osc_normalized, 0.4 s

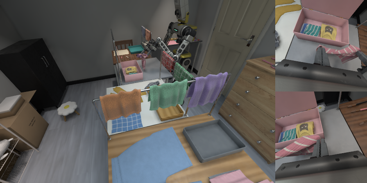R 536 -101 964, 74 0 -67, 0 -100 0, 2. L 500 94 1018, 66 -1 -75, 0 -100 0, 1. Base. Camera 885 1452 1583, -12 -76 -64, -98 21 -6

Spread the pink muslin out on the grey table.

[-0.203, -0.004, -0.092, 0.000, 0.079, 0.001, 1.00, -0.202, 0.002, -0.112, 0.001, 0.100, -0.001, 1.00, 0.000, 0.000, 0.000]
